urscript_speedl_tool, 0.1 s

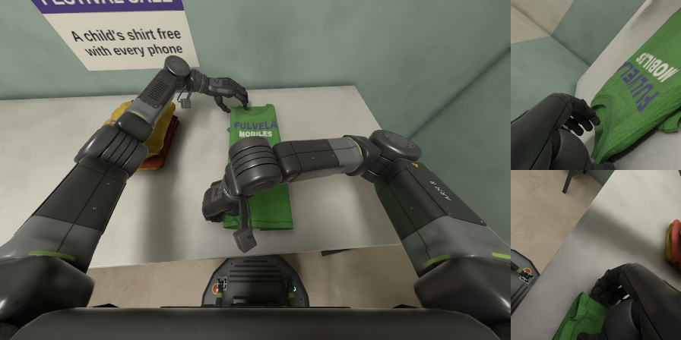R -63 432 124, 21 98 0, -98 21 0, 53, tips 15 13 125, 21 81 125, 4 80 125, -12 81 121, -28 83 110. L -74 433 543, 34 92 21, -94 35 -2, 52, tips 15 -13 124, 21 -81 125, 4 -80 125, -13 -81 121, -28 -83 109. Base. Head 0 50. Camera 460, 0 85 52, 100 0 0

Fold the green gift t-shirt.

speedl(in_tool([0.001, 0.010, -0.003, 0.00, 0.00, 0.00]), a=5) # right
rq_move(115) # right
set_thumb([0.000, 0.000, 0.000]) # right
set_index([0.000, 0.000, 0.000]) # right
set_middle([0.000, 0.000, 0.000]) # right
set_ring([0.000, 0.000, 0.000]) # right
set_little([0.000, 0.000, 0.000]) # right
speedl(in_tool([-0.003, 0.015, -0.008, 0.00, 0.00, 0.00]), a=5) # left
rq_move(116) # left
set_thumb([0.000, 0.000, 0.000]) # left
set_index([0.000, 0.000, 0.000]) # left
set_middle([0.000, 0.000, 0.000]) # left
set_ring([0.000, 0.000, 0.000]) # left
set_little([0.000, 0.000, 0.000]) # left
set_base([0.000, 0.000, 0.00])
set_head([0.00, 0.00])
